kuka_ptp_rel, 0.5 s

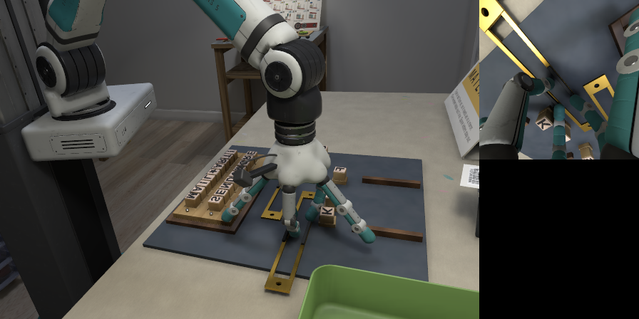R joints 32 35 96 0 48 -106, 541 -298 26, 0 0 -100, 28 96 0, 34, tips 0 -24 147, 113 -36 129, 15 20 146, -14 21 147, -113 -36 130. Torso joints 534. Base. Camera 523 -822 408, -12 89 -45, 99 8 -10

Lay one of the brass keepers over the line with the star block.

PTP_REL {A1 2.69, A2 1.18, A3 -2.12, A4 0.24, A5 1.11, A6 -2.35}
GRIP(32.0)
